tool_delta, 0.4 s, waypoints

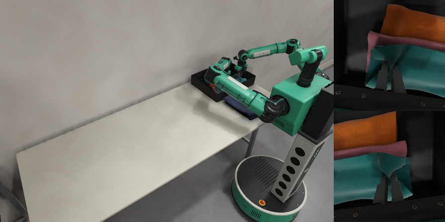R 585 1108 1714, 0 100 -1, 83 1 56, 8. L 424 1107 1611, 0 100 1, 82 0 57, 8. Base. Camera 2039, -2 65 76, 100 3 0

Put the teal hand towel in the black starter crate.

R500501522499500501497 L501499522500500500496 B500500500
